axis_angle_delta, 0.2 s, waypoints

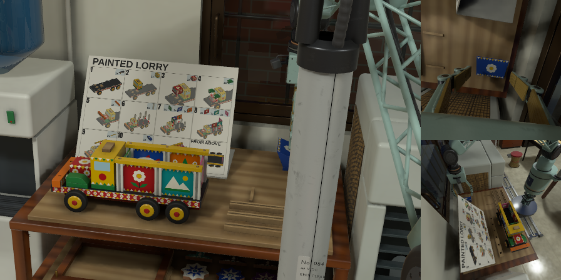R 990 214 101, 0 0 -100, 100 1 0, 120. Camera -606 243 756, 91 12 -40, 15 -99 4

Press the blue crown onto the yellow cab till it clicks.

position: 0.0 0.0 0.0; rotation: -0.29 -0.92 -0.25 0.1
